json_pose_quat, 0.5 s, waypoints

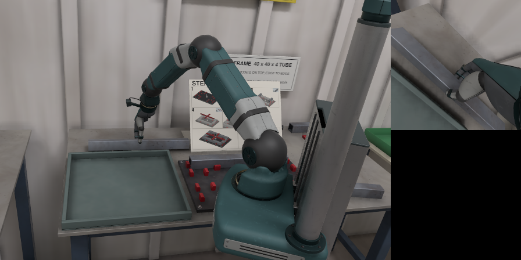R 529 -385 895, -14 39 -91, 48 -78 -40, 34, tips 18 30 124, 21 80 125, 4 79 124. Base. Camera 104 852 1606, 15 -88 -44, -97 -22 11
{"arm": {"position": [0.529, -0.385, 0.895], "rotation": [0.210, -0.944, -0.256, 0.015], "gripper": 0.034, "thumb": [0.018, 0.030, 0.124], "index": [0.021, 0.080, 0.125], "middle": [0.004, 0.079, 0.124]}, "base": [0.000, 0.000, 0.000]}

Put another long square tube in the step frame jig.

{"arm": {"position": [0.527, -0.378, 0.877], "rotation": [0.095, -0.965, -0.222, -0.100], "gripper": 0.020, "thumb": [0.018, 0.056, 0.113], "index": [0.021, 0.063, 0.122], "middle": [0.004, 0.073, 0.124]}}
